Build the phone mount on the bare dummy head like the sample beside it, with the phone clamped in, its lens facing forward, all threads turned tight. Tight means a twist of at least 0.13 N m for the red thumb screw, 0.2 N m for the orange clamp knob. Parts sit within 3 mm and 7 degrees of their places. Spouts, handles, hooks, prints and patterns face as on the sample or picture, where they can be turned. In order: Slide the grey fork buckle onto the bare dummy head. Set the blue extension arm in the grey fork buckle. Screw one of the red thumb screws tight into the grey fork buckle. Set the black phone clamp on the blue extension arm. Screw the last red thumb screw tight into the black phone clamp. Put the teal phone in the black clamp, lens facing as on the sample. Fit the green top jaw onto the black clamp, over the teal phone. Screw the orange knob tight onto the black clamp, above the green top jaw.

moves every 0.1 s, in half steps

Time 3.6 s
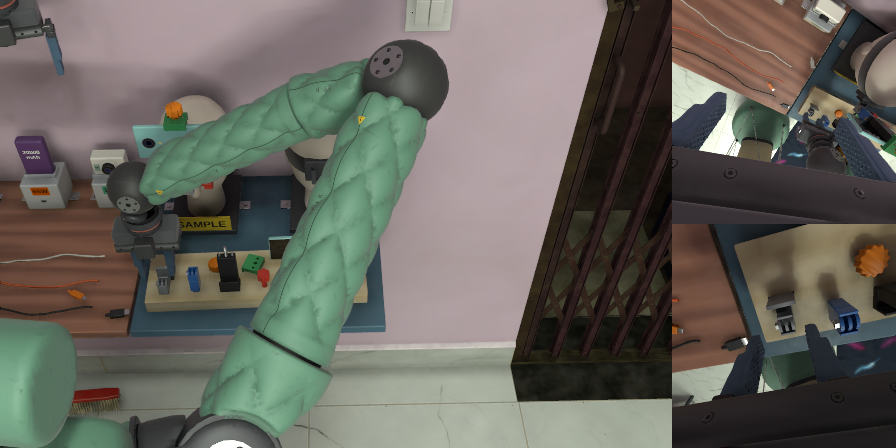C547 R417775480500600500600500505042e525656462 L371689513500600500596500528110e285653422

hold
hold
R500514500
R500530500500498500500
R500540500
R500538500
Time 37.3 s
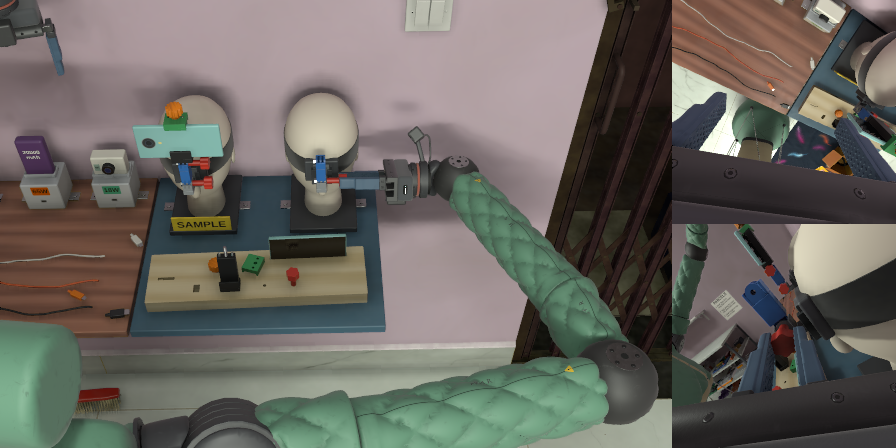C547 R501748513400500498498551586021e597734395 L371689513500600500596500528110e284654422

R494498498434500498500
hold
R497496497
hold
hold
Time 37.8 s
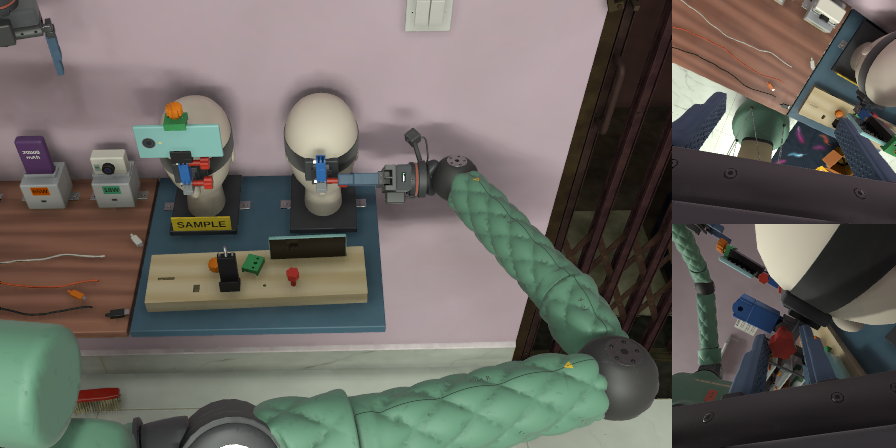C547 R500748513400500498499573568032e597733395 L371689513500600500596500528110e284654422

hold
hold
hold
R499496497544500499500
R499496497590500501500
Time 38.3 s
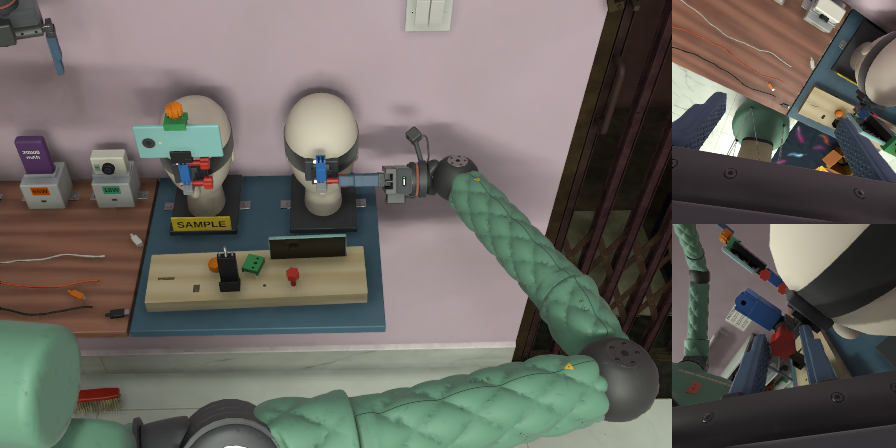C547 R501748513400500499499555583032e597733395 L371689513500600500596500528110e284654422

R499496496606500501500
R499496496606500501500
R499494496609500500500e498484514
R499496497609500500500
R497498497613500501500
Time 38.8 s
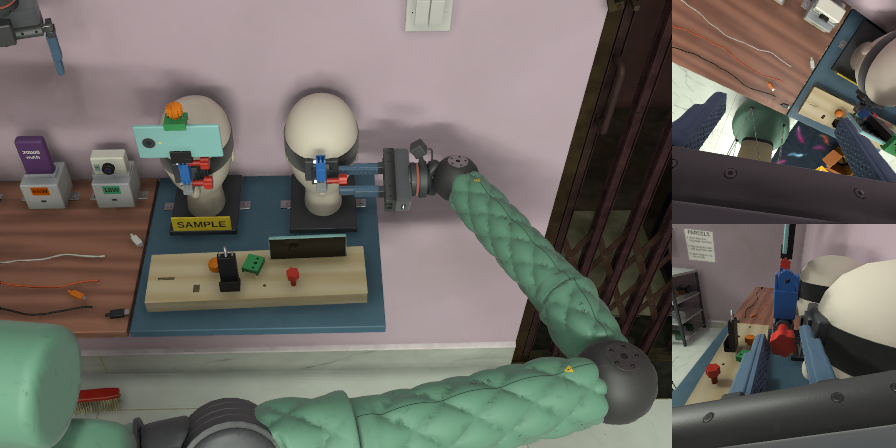C547 R501748513400500498498458591032e597735395 L371689513500600500596500528110e284654422

R499494497615500502500
R501496496613500501500
R499496496611500501500
R499496496615500502500
R499496496615500502500
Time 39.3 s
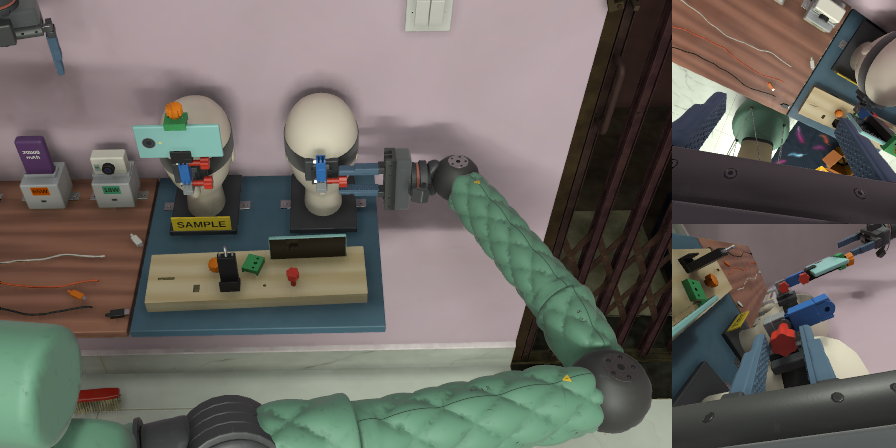C547 R501748513400500498500401517032e597740394 L371689513500600500596500528110e284654422

R499496496617500501500
R499496496619500501500e491536508
R499496496615500502500e487550507
R498496493615500500500
R497496495619500501500e472592510
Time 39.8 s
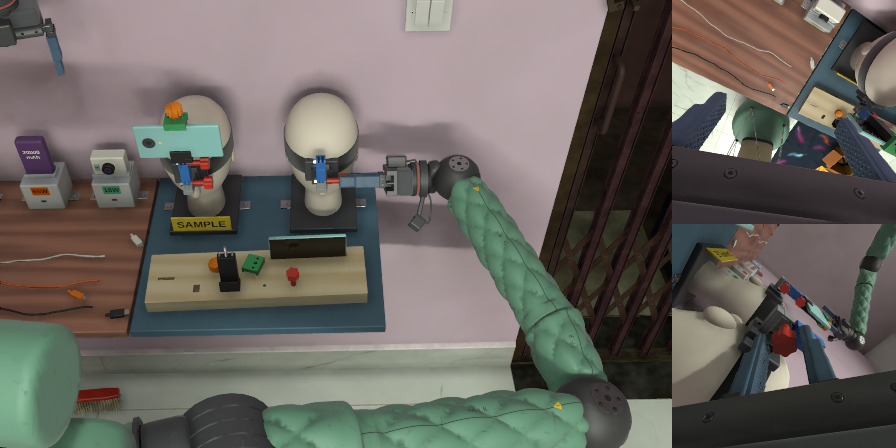C547 R501748513400501498501450413032e593756393 L371689513500600500596500528110e284654422

R499496497619500501500
R499496497619500501500e453610517
R499496496616500502500
R499496496617500501500e435610526
R499496497617500501500
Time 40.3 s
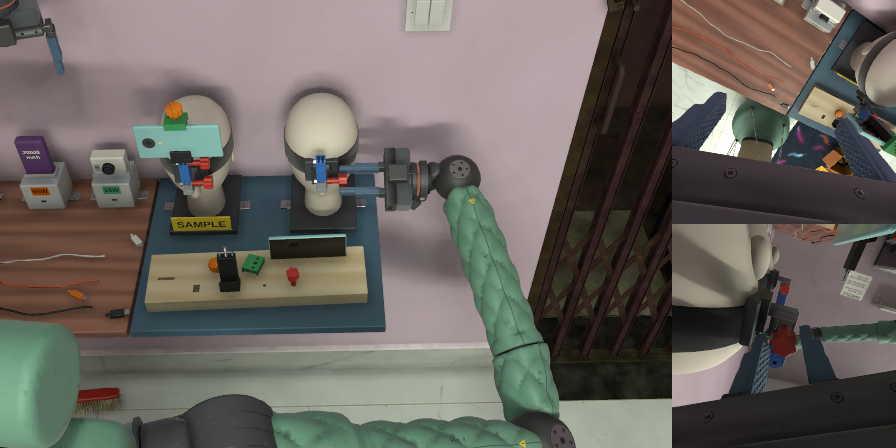C547 R501748513400501499501557418032e580786396 L371689513500600500596500528110e284654422

R499496497617500501500e426596536
R499498497617498501500
R499496497606498501500
R499496497585500501500e438556531
R499496496558500501482
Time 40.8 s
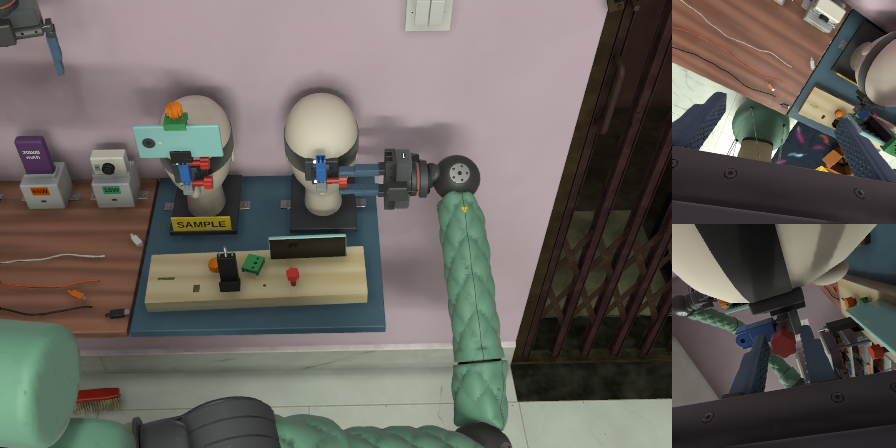C547 R501748513400501499501600498032e561809404 L371689513500600500596500528110e285654422

R499494496527500500500
R499496497
hold
hold
hold
R499498497473500500500
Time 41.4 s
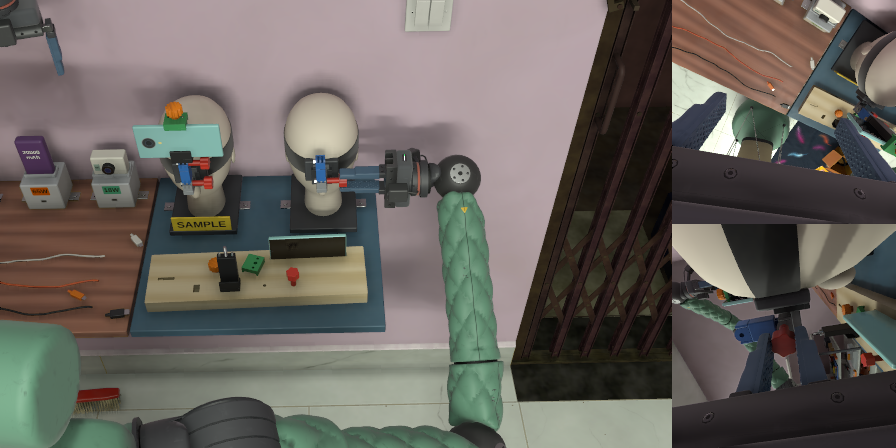C547 R501748513400500498500600503023e559810405 L371689513500600500596500528110e285654422

R499498497444500499500
R499496497419500498500e558442480
R499496497403500497500
R499496497394500497500
R499498497394500499500e567412481
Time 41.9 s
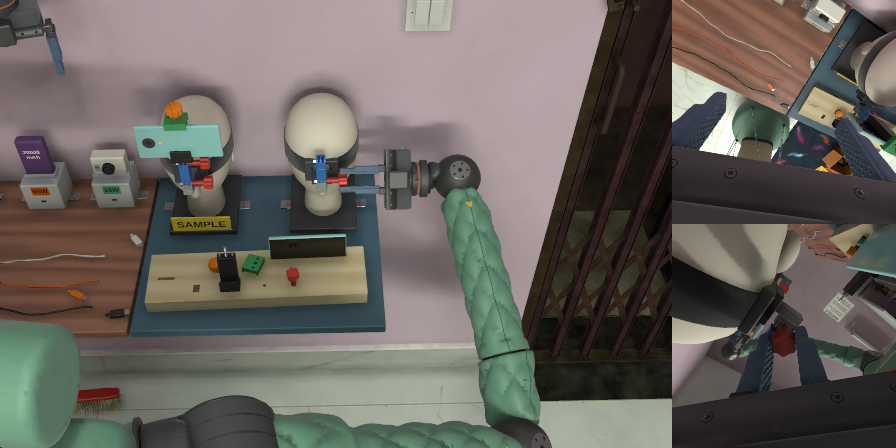C547 R501748513400500498502568426023e574795399 L371689513500600500596500528110e284654422

R497496497392500498500
R497496497394500497500
R497496497392500498500e552394493
R499496497394500499500
R499496497392500498500
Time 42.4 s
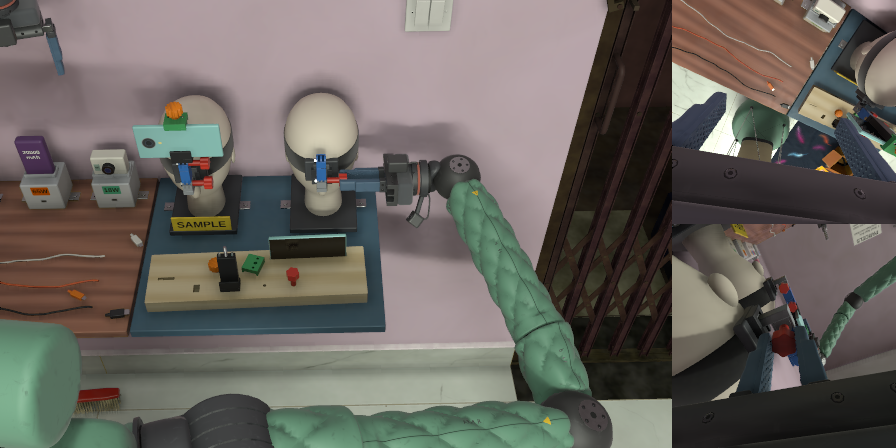C547 R501748513400500497502472404023e590767394 L371689513500600500596500528110e284654422

R497496497396502497500e532396506
R497496497396502497500
R499496497394500499500
R499496497394500499500e512418514
R499496497394502499500
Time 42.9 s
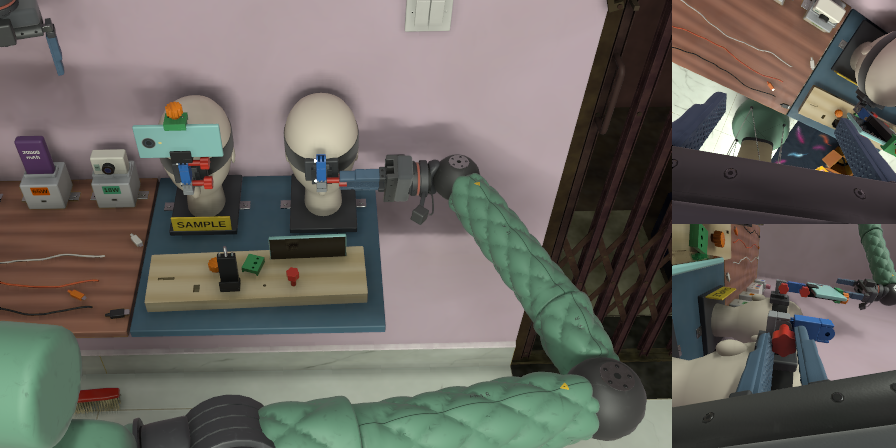C547 R501748513400500497501407463023e596745394 L371689513500600500596500528110e284654422

R497496497392502498500
R499496497394502497500
R499496497394500499500
R498496499392502498500e500462515
R498496499392502496500
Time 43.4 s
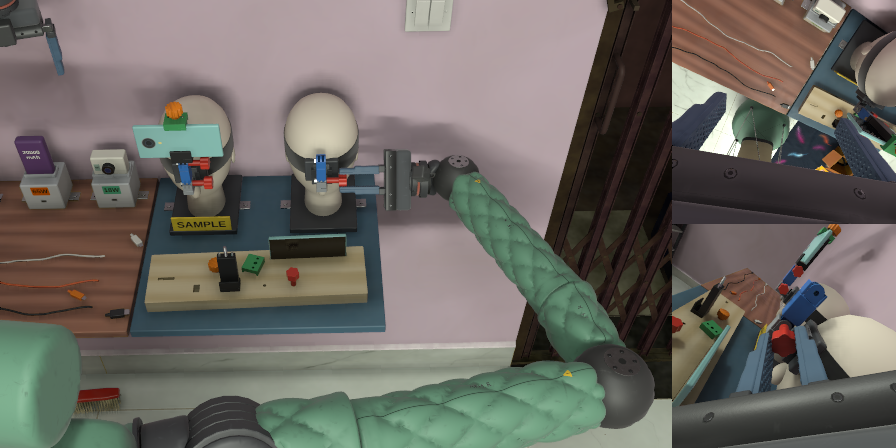C547 R501748513400499497499420560023e597737395 L371689513500600500596500528110e284654422

R499496497394502497500
R499498497394502499500
R499496497394502499500
R499496497394502497500
R499496497394500497500
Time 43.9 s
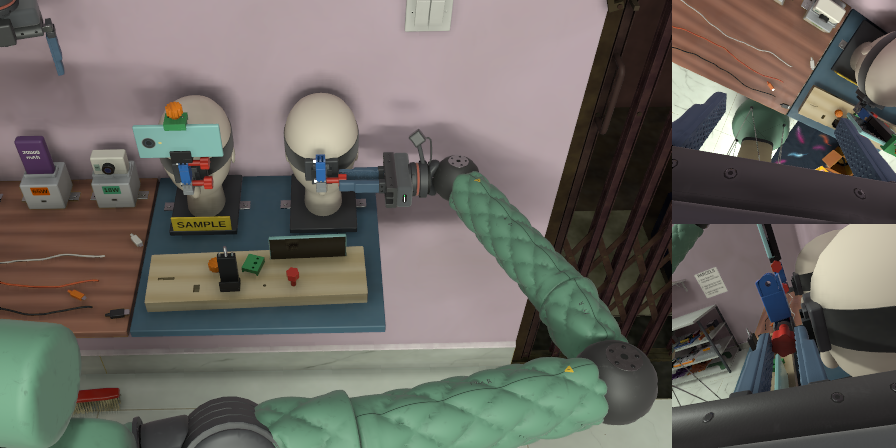C547 R501748513400500498498509600023e597735395 L371689513500600500596500528110e284654422

R499498497394500499500
R498496499394502499500
R499496497394502497500
R499496497401500497510
R499498497440500498509
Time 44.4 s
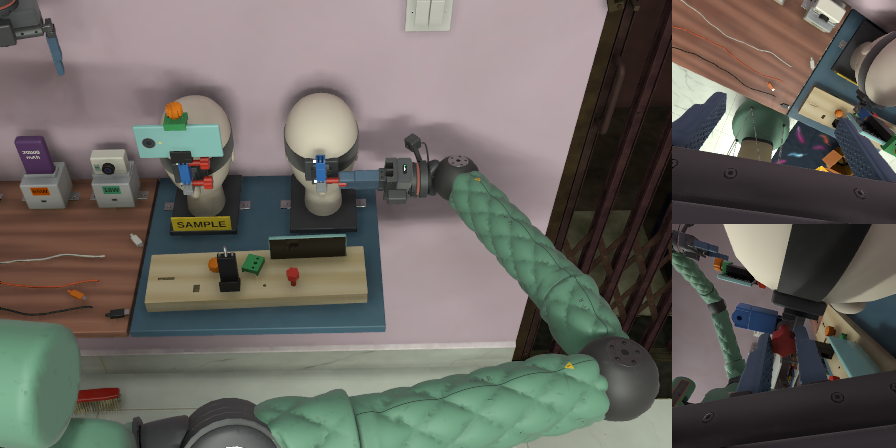C547 R501748513400500498499589546023e597733395 L371689513500600500596500528110e284654422

hold
hold
hold
R499494496500500500500
hold
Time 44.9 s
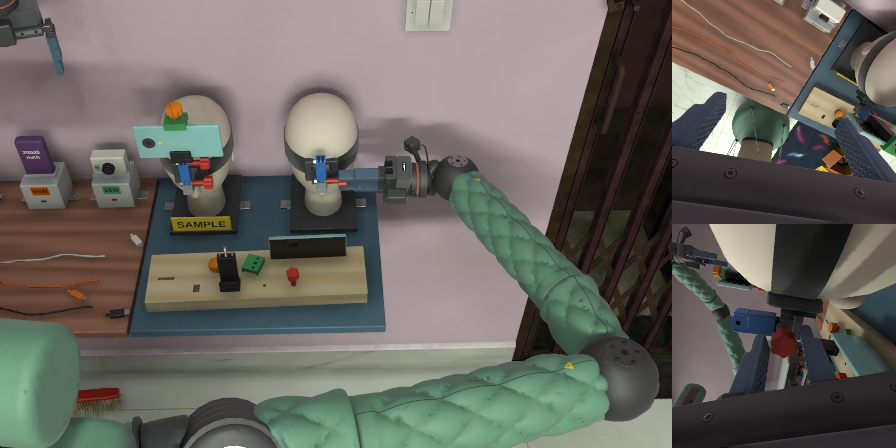C547 R501748513400500498499592538032e597733395 L371689513500600500596500528110e284654422

hold
R499496497542500500500
R499496496584500501500e498486514
R501494496602500500500
R499496496606500501500
